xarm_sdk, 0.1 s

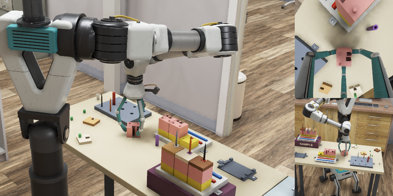R 395 -198 25, 0 0 -100, -94 34 0, 50, tips 0 -31 199, 27 17 199, -27 15 199. Base. Camera -1150 -524 902, 89 16 -42, 19 -98 3
arm.set_servo_cartesian([394.8, -197.8, 24.7, 180.0, 0.1, -109.7])
arm.set_gripper_position(244)
arm.move_thumb(0.0, -31.2, 198.9)
arm.move_index(27.5, 17.0, 199.1)
arm.move_middle(-27.1, 15.2, 199.1)
base.move(0.0, 0.0, 0.0)

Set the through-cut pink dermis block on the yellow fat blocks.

arm.set_servo_cartesian([395.0, -197.8, 26.9, 180.0, 0.1, -109.7])
arm.set_gripper_position(171)
arm.move_thumb(0.0, -17.5, 195.6)
arm.move_index(9.8, 5.8, 194.2)
arm.move_middle(-11.3, 6.0, 194.7)
